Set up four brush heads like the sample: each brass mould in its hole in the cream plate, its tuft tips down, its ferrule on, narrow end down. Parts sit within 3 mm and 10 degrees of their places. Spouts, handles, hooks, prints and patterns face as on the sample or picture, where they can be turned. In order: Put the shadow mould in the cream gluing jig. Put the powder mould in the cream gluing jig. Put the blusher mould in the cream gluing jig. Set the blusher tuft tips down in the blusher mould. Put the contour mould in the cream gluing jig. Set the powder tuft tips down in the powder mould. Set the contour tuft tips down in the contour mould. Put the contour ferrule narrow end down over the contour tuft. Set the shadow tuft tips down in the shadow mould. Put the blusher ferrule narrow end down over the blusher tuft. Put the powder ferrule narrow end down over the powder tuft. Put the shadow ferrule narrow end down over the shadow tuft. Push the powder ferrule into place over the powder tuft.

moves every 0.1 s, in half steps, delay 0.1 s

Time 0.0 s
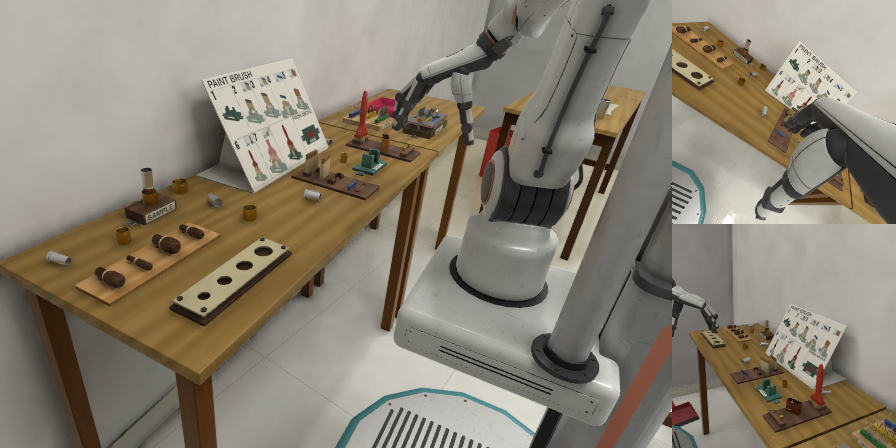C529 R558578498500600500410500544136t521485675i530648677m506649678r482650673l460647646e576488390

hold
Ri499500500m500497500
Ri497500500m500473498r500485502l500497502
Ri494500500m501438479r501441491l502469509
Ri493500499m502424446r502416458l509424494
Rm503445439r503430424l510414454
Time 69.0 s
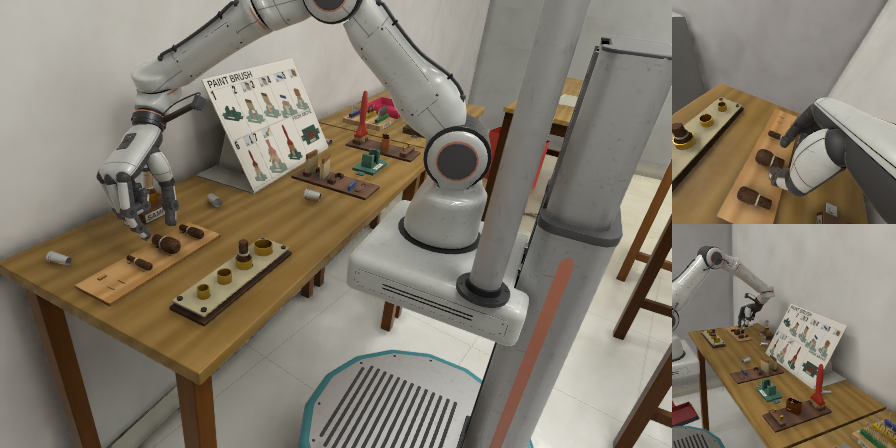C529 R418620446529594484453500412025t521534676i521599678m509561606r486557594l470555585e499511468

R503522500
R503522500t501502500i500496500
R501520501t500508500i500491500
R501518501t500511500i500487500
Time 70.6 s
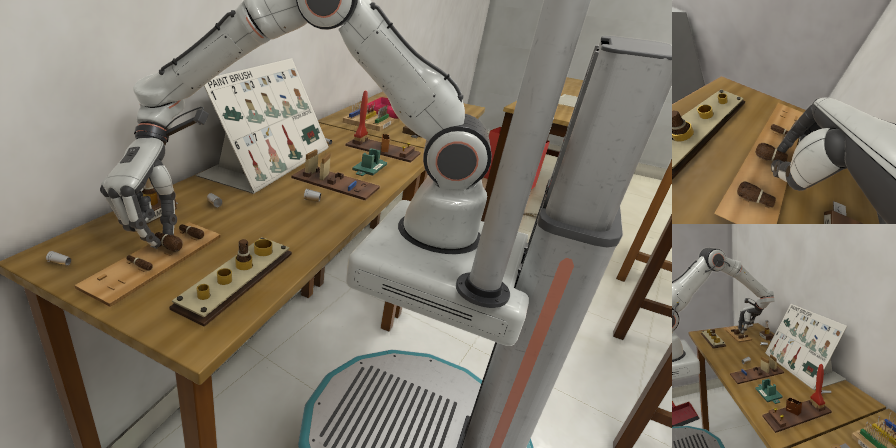C529 R419626446528595484455499411004t522547676i523582678m509562595r486557585l470558577e497512468

R533484503487480520500m500501496r499501497l500501497
R533486503486478522500
R531486501487476523500m500501498r500502498l500501498
R533488503487476523500
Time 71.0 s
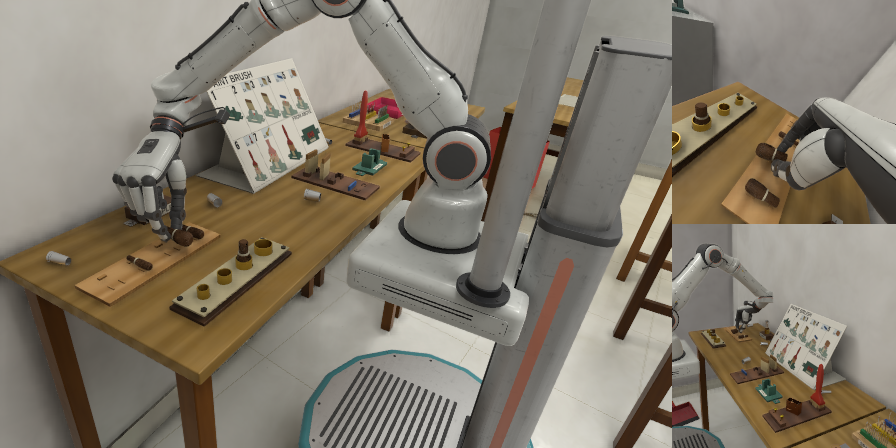C529 R425622446515597479469485406004t522547676i523582678m510563591r486558581l469559573e502508470

R533488503486476522500
R533488503486476522500m500501499r499502499
R531486504486476522500
R531486504487476520500
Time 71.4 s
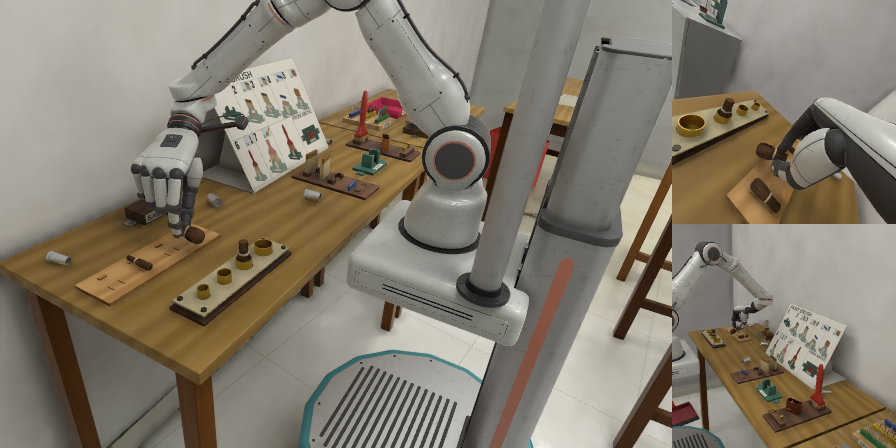C529 R431620445501596471491472405004t522547676i523582678m510564590r486560580l469560572e506506471

R531486504486476522500
R531486504486476522500
R530486503486476522500
R531488501486476522500
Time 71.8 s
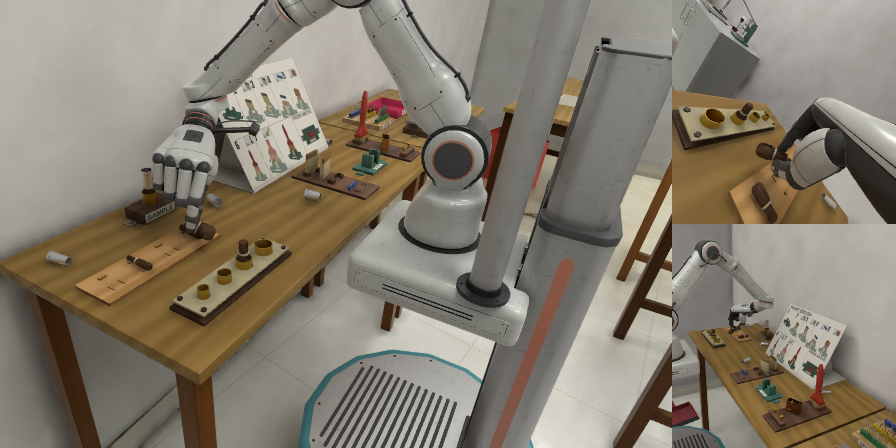C529 R437617446490591461514462408004t522547676i523582678m510564589r485561579l469560572e508505473

R530488503486476522500
R530486503487476520500
R530488503488474522500
R530488503487476523500
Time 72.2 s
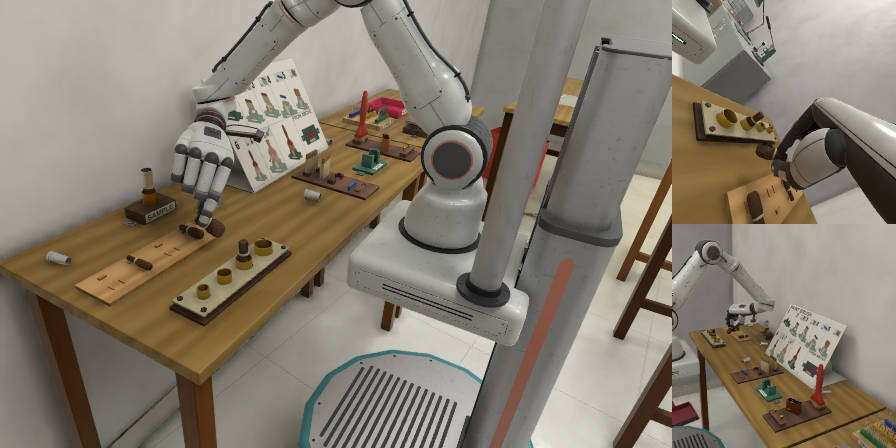C529 R442613446483584449537458417004t522547676i523582678m510564589r485561579l469560572e508504475

R530488503486476522500
R530490503486476522500
R527490503486476522500
R528490501487476523500
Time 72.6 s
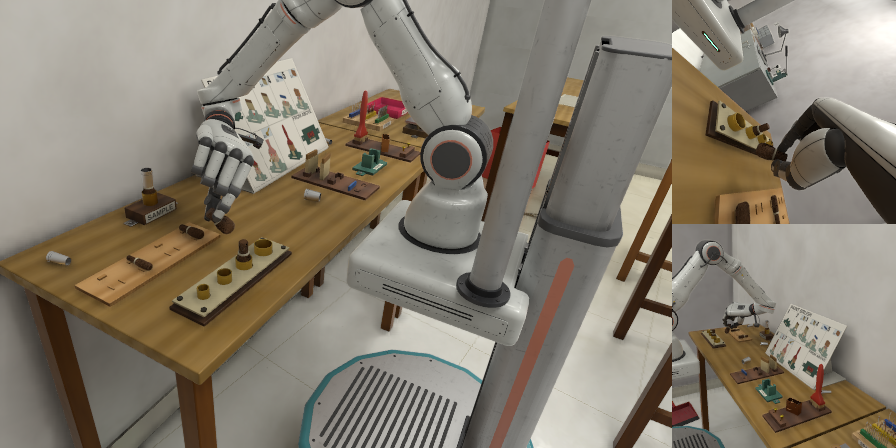C529 R448610446478575437559459431004t522547676i523582678m510564589r485561579l469560572e509505477

R528492501487476523500
R530494503487476523500
R530494503488476522500
R530496503488476522500
